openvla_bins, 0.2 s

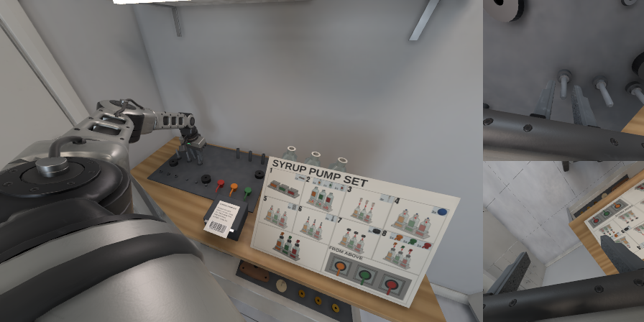R 434 120 37, 0 77 64, -71 -45 54, 110. L -213 -22 800, 6 67 74, -92 -25 31, 26. Base. Head 44 40. Camera 548, 0 -77 -64

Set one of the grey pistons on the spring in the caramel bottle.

128 128 128 128 128 128 255 128 128 128 128 128 128 17 128 128 128 128 128
